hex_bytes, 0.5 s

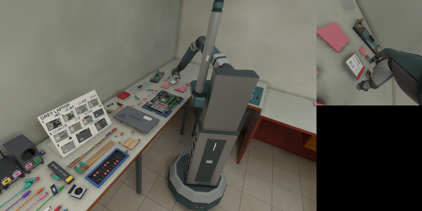R 241 852 1727, 28 92 27, -75 3 66, 51, tips 15 2 125, 15 93 126, 6 43 74. Base. Camera 1737, 3 58 81, 100 -5 0

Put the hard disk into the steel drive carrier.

8328FA8077F387D86E6C1800800800800800800800800800800800800
